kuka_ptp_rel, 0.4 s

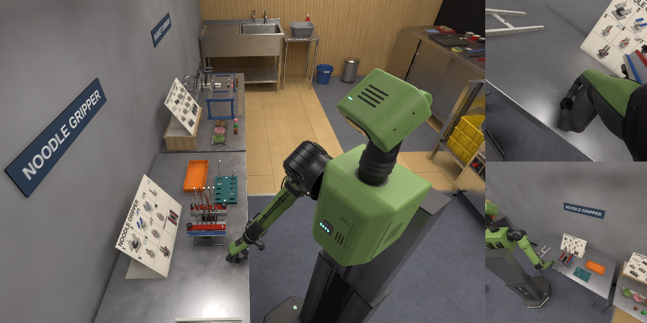R joints -32 24 70 -3 45, 194 -372 781, 4 10 -99, 92 -40 0, 13, tips 17 27 107, 18 65 108, 7 44 65, -10 42 58. Torso joints 941. Base. Camera 515 206 1973, -40 -64 -65, -84 55 -2

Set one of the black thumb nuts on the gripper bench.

GRIP(16.4)
SET_thumb({thumb_x -0.7, thumb_y -5.3, thumb_z 1.9})
SET_index({index_x -1.7, index_y 8.3, index_z 2.0})
SET_ring({ring_x 0.0, ring_y 0.1, ring_z 0.1})
